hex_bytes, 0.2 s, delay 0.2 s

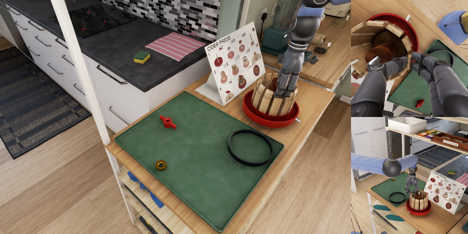R 422 553 724, -1 100 -5, -22 -5 -98, 5, tips 0 -14 176, 15 14 178, -15 13 178. Base. Camera 736, -1 69 72, 100 1 0

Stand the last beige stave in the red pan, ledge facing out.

800805841800800800FFF800800800800800800800800800800800800
